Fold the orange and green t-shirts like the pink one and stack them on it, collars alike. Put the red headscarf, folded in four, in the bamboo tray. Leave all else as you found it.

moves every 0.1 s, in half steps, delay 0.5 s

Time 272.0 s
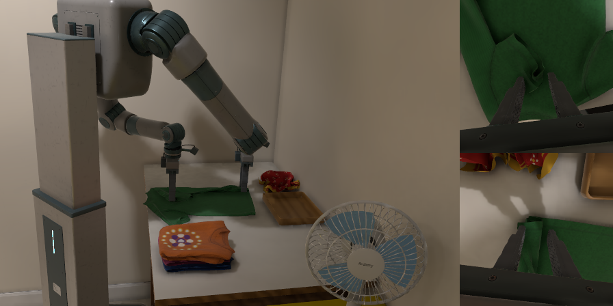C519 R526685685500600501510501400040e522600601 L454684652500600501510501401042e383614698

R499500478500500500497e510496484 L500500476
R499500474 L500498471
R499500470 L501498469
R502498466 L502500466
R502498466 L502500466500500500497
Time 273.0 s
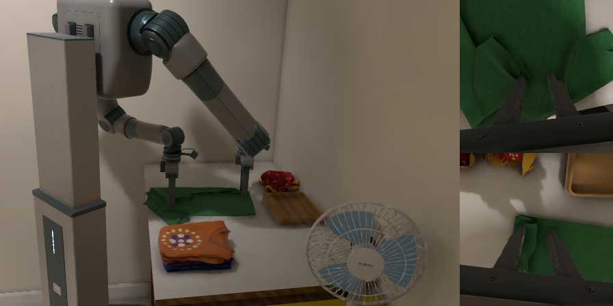C519 R526686677500600500510500400040e525601593 L455686643500600500510500401039e386617692

R502498462 L500496467
R500490462 L500492467
R502480462 L501482469
R501466458 L499470470
R502456455498500501496 L499456470
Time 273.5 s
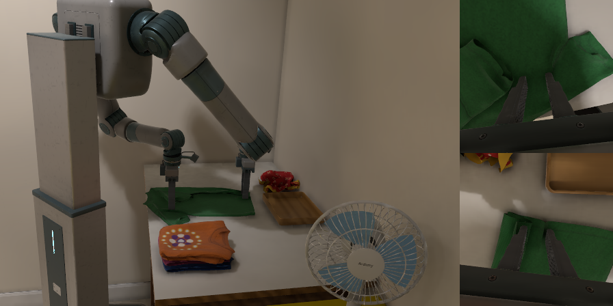C519 R527686668500600501510500400034e527601584 L456686634500600500510500401033e389619686

R502444457 L501446469e524498489
R502442457 L500444471e526496490
R500458471 L501460482
hold
R497494497 L497494499
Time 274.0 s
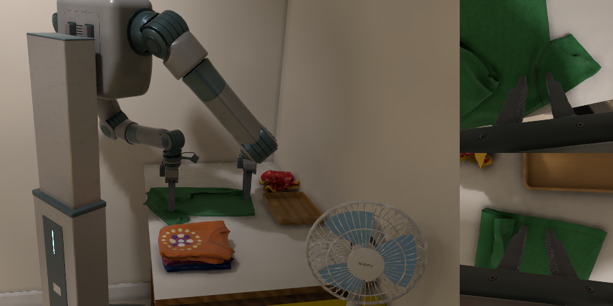C519 R528683659500600500510500400031e530599574 L456683628500600500510500401033e392620681

hold
hold
hold
hold
hold
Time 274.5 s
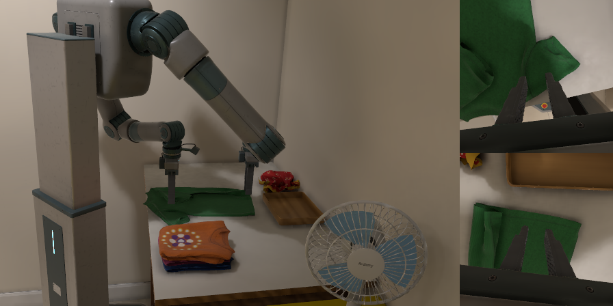C519 R529674653500600500510500400030e533596569 L457674623500600500510500401033e395619680

L497500499
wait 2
R500500471 L498502477
R501504445 L500504456
R504508426 L501508440
R504510426 L503510439
R503512435 L502512446
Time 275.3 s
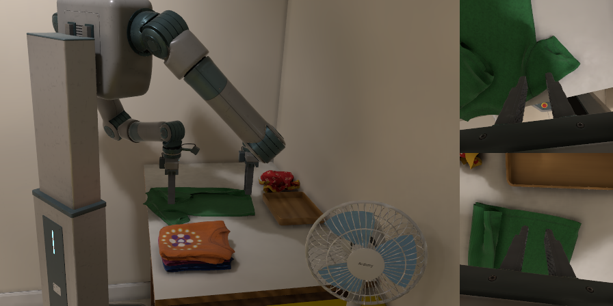C519 R529674653500600500510500400030e533596569 L457674623500600500510500401033e395619680

R502514446e507484453 L502514455
R500514461 L501514469
R500516471 L499516478
R499516483 L499518487
R499518492 L497520493
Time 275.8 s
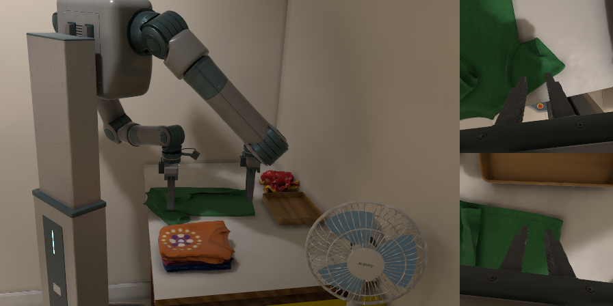C519 R530676639500600500510500400030e534594556 L458676612500600500510500401033e398621671

R497520499 L497522497
R498524501 L498524501
R498526501 L498528501
R498528501 L498528501
R497528499 L497532499
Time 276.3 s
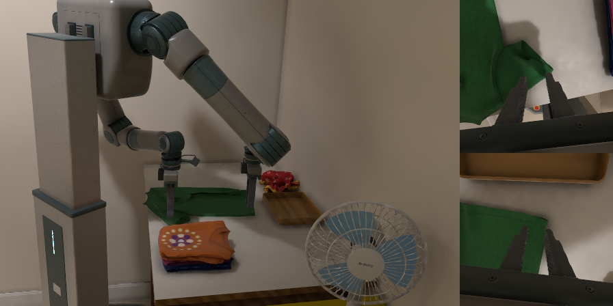C519 R530680633500600500510500400030e534593551 L458680607500600500510500401033e398622667

R497528499 L498530501
R497520499 L498522501
hold
hold
R497502499
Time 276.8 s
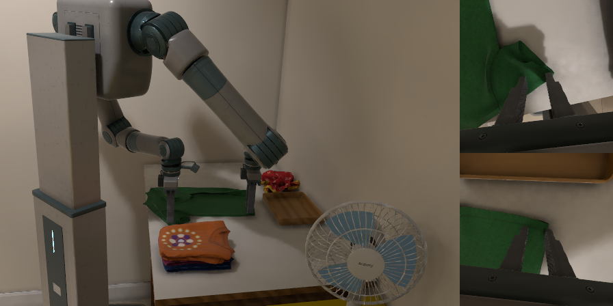C519 R530686634499600500510500400030e532595552 L458687607500600500510500400033e397622666

hold
L496506502
R496502502
R497502503500500500497 L496506506500500500497
R496502506
R497502503500500500496 L495506509500500500494
R496502506 L496506511
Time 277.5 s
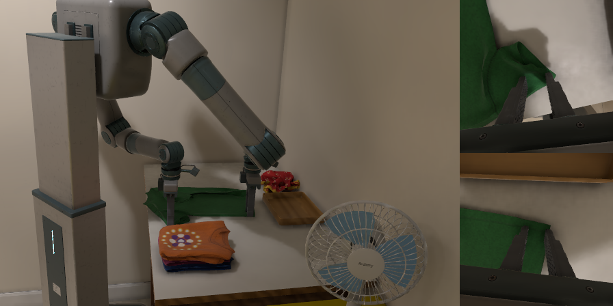C519 R531688634500600500510500400030e531596553 L458689607500600500510500401033e397622666

R495502504500500500496 L496506511500500500496
R496502506 L496506511
R496502506500500500496 L496506511500500500495
R496502506 L496506511
R496502506499500498496 L496506511503500501495
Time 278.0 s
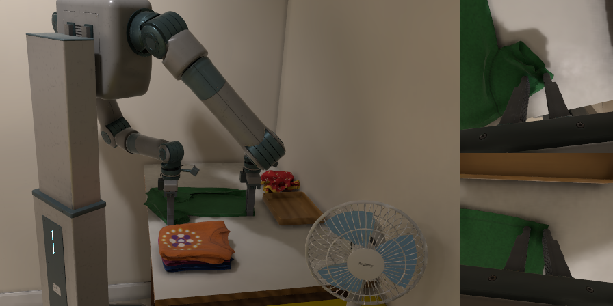C519 R530688634500600500510500400023e531596553 L458689608500600500510500400025e396622667

R496502506 L496506511
hold
R497502503500500500497 L497506508500500500496
Le504496509
hold
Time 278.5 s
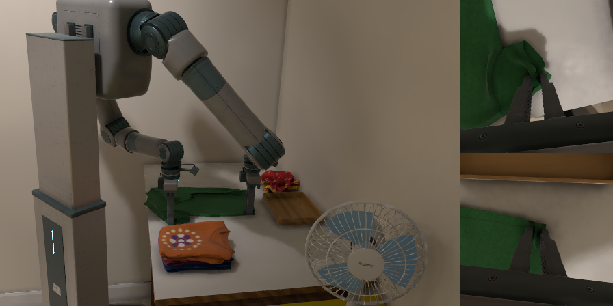C519 R530689636500600500510500400011e531597554 L458689610500600500510499400012e396622668

hold
R498502501500500500495
hold
hold
hold
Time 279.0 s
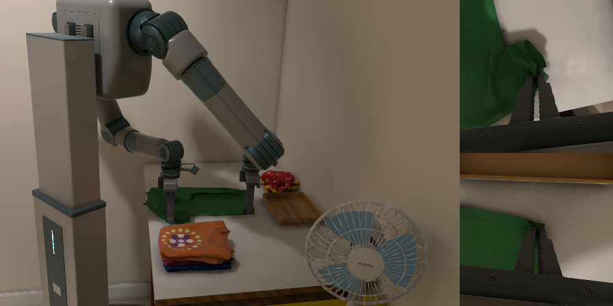C519 R530688636500600500510500400007e531597555 L458689610500600500510500400008e396622669

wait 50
R497496499497500499500 L496494506500500500500
R498492501496500500500 L495482509497500499500
R497488503494500501500 L495470513496500500495
R497482503493500499500 L495460513493500499500
R495480504493500499500 L495456518493500499500
R495480504491500500500 L495454522491500500500
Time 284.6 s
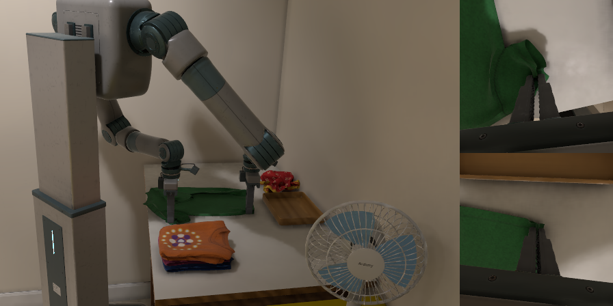C519 R530688636500600500510500400003e531597555 L458688611500600500510500400007e396622669

R497480508491500500500 L496452530491500500500
R498480510490500498500 L496452535491500500500
R497480512490500498500 L495452542491500500500
R497480512488500499500 L493454547489500501500
R495480513488500499500 L492458554488500499500
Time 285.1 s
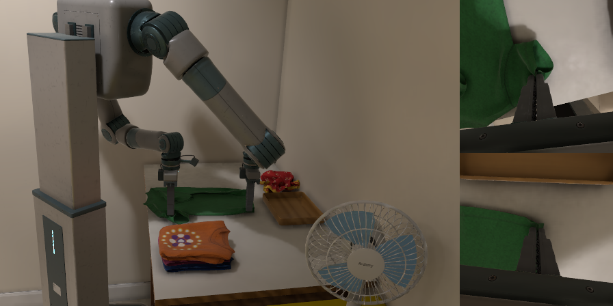C519 R530685637500600495510495401003e532597559 L457681614501600495510495401002e394621675

R496482515488500499500 L491462561488500499500
R496486515488500499500 L490468566488500499500
R498488519488500499500 L492474570488500499500e473476565
R497492517488500499500 L493482571488500499500
R497494517488500497500 L491488572488500499500
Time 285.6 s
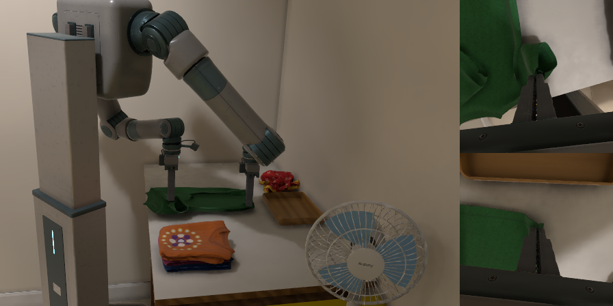C519 R530681640501599487510487401003e532597565 L456670624501599487510487401002e390619684

R495496518488500499500 L489496573488500499500
R495498518488500499500 L490502570488500499500
R495498518488500499500 L489512569488500499500
R497502517488500499500 L492518565488500499500
R496504515488500499500 L492524561488500499500
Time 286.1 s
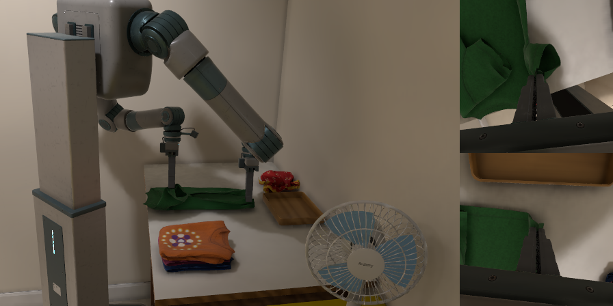C519 R530679644502598479509479403003e532597575 L455665639502598478510478403002e383614698

R498506514488500499500 L494528553490500498500
R496508511488500499500 L494532549490500498500
R498510510490498498500 L493534543490500498500
R497510508490498498500 L494536536490500498500
R499510507492500497500 L495534528493500499500
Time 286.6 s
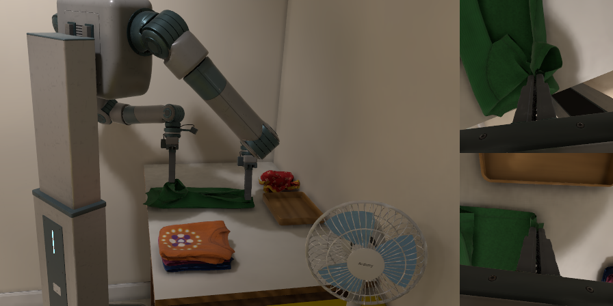C519 R529680647502595470509470405003e530598584 L453668653503595469509469405002e374610708

R498510505493500499500 L495534522493500499500
R499510503493500499500 L497532517493500499500
R499508503493500499500 L497530512493498499500
R498506501 L498526510
R498504501497500499500 L498516505497500499500
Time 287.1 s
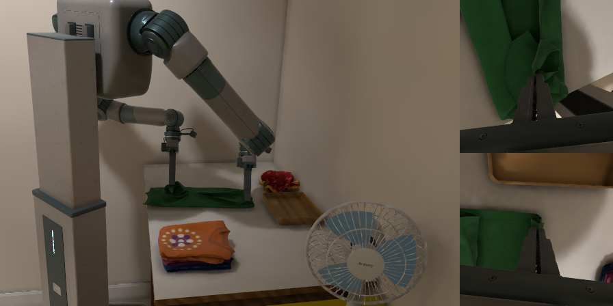C519 R529682650503593462509462408003e527599593 L452676663504593462509462408002e368608711

hold
L499500498
hold
hold
hold
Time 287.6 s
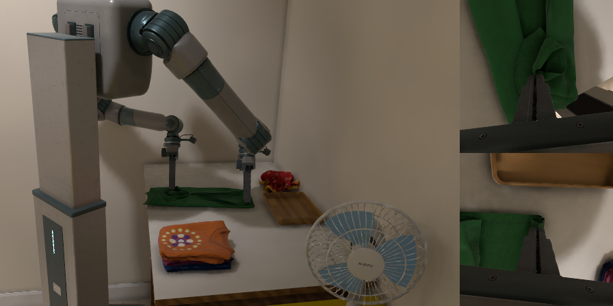C519 R529684651504591458509458410003e525599597 L452682666504591458509458410002e367608711

R498498496512500501510 L498498501509500500510
R499498494523500503517 L498498501519500502512
R500498491532500503500 L500498500528500503500
R501498493535500504510e524496417 L499498498529500502508
R500496496537500503500 L499496498529500502500
R498496496537500503510 L498496501528500503507
R497498499537500503500 L500496500528500503500
